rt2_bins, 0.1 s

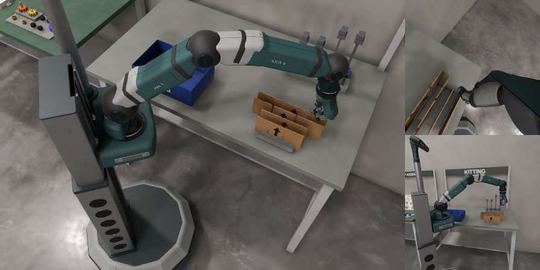R 661 -141 231, -25 50 -83, 45 -70 -56, 0, tips 49 52 115, 21 45 120, 5 40 64. Base. Camera 98 -779 1142, 17 57 -81, 96 -27 1

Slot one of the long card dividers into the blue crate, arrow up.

0 128 145 117 129 133 130 254 129 129 128 128 128 128 128 128 128 128 128 128
